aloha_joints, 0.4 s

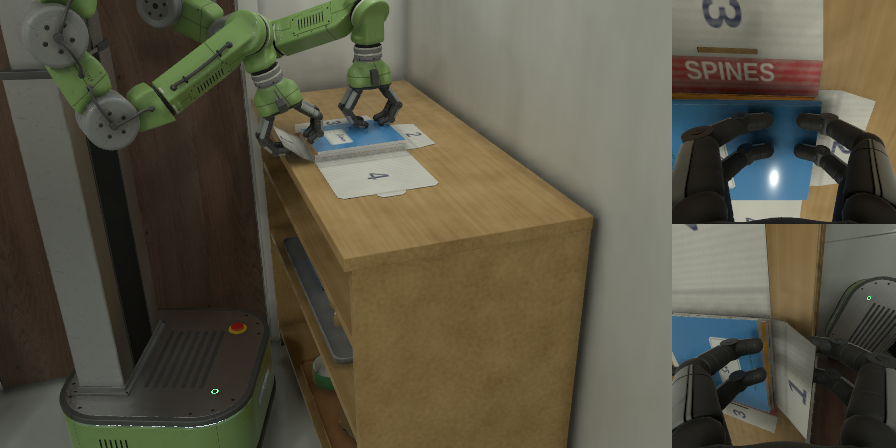R joints -34 -35 43 109 133 124 -30, 364 -28 26, 29 11 -95, -89 -32 -31, 40, tips 18 -28 131, 18 28 131, -18 28 131, -18 -28 130. L joints -11 -8 61 56 129 137 -21, 507 113 21, 1 0 -100, 94 34 1, 22, tips 19 19 130, 18 -18 130, -18 -18 130, -18 19 130. Torso joints 648. Base. Camera 591 -1445 545, -10 89 -44, 99 9 -5
[-0.196, -0.147, 1.056, 0.972, 2.243, 2.384, -0.360, 0.17, 0.019, 0.019, 0.130, 0.018, -0.018, 0.130, -0.018, -0.018, 0.130, -0.018, 0.019, 0.130, -0.595, -0.604, 0.759, 1.896, 2.314, 2.161, -0.525, 0.32, 0.018, -0.028, 0.131, 0.018, 0.028, 0.131, -0.018, 0.028, 0.131, -0.018, -0.028, 0.130, 0.648, 0.000, 0.000, 0.000]

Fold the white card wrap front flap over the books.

[-0.196, -0.147, 1.049, 0.972, 2.248, 2.378, -0.356, 0.19, 0.019, 0.020, 0.130, 0.018, -0.020, 0.132, -0.018, -0.020, 0.132, -0.018, 0.019, 0.131, -0.560, -0.521, 0.914, 1.704, 2.186, 2.401, -0.713, 0.32, 0.018, -0.028, 0.131, 0.018, 0.028, 0.130, -0.018, 0.027, 0.130, -0.018, -0.028, 0.130, 0.648, 0.000, 0.000, 0.000]
